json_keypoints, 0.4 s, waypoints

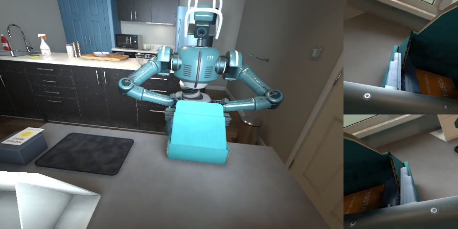R 497 -109 106, 99 -6 -11, -7 -99 -8, 2. L 495 108 103, 99 4 -10, 5 -100 9, 2. Base. Camera 1108 -86 477, -89 -5 -46, -8 99 5
{"right": {"points": [377.6, -102.1, 119.1, 497.5, -98.0, 107.2, 496.0, -120.3, 105.5]}, "left": {"points": [375.5, 103.2, 115.1, 495.3, 97.2, 104.4, 494.2, 119.5, 102.5]}, "base": [0.0, 0.0, 0.000]}

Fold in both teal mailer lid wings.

{"right": {"points": [377.8, -100.3, 118.4, 498.7, -78.8, 107.3, 495.2, -135.0, 103.4]}, "left": {"points": [375.6, 102.0, 114.3, 495.9, 89.2, 102.7, 493.6, 127.5, 100.1]}, "base": [-0.2, 0.4, 0.000]}
